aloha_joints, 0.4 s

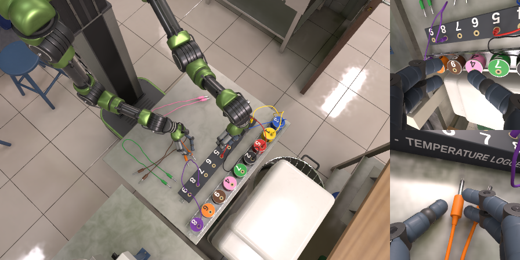R joints -16 -4 97 24 -49 67, 602 -93 19, 80 -17 -58, 4 -94 33, 18, tips 0 -17 145, 12 17 147, -12 17 146. L joints -18 60 53 -14 -105 -93, 745 -29 286, 0 -47 -88, 32 84 -45, 29, tips 0 24 145, 12 -23 147, -12 -22 146. Torso joints 623. Base. Camera 855 -362 1369, -21 26 -94, 76 65 1
[-0.308, 1.053, 0.933, -0.242, -1.835, -1.615, 0.23, 0.000, 0.024, 0.145, 0.012, -0.023, 0.147, -0.012, -0.022, 0.146, -0.276, -0.062, 1.696, 0.410, -0.859, 1.175, 0.14, 0.000, -0.017, 0.145, 0.012, 0.017, 0.147, -0.012, 0.017, 0.146, 0.623, 0.000, 0.000, 0.000]

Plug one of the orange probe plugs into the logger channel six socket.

[-0.308, 1.055, 0.931, -0.242, -1.835, -1.615, 0.24, 0.000, 0.024, 0.145, 0.012, -0.023, 0.147, -0.012, -0.023, 0.147, -0.274, -0.064, 1.690, 0.407, -0.861, 1.175, 0.06, 0.000, -0.011, 0.145, 0.012, 0.010, 0.147, -0.012, 0.011, 0.146, 0.622, 0.000, 0.000, 0.000]
